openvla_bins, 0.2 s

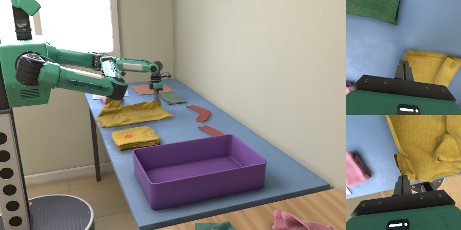R -379 -108 2169, 0 93 37, 22 37 -90, 2. L -101 -92 2259, 1 93 36, 37 33 -87, 4. Base. Camera 740, -2 -94 -34

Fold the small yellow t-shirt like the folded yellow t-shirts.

131 126 117 129 119 127 0 129 127 124 129 128 128 14 128 128 128
